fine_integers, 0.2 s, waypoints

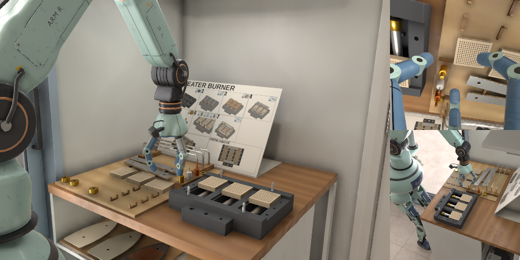R 456 37 78, 1 0 -100, 28 96 0, 70, tips 0 -43 147, 38 22 147, -38 21 146. Base. Camera -246 -577 405, 77 59 -24, 61 -79 2
45552,3720,7798,4373,31056,17,7027,0,-4301,14689,3758,2151,14670,-3755,2114,14629,0,0,0

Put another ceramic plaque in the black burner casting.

44641,5813,6998,418,31361,27,6906,0,-4211,14596,3791,2149,14649,-3791,2132,14635,7,18,1
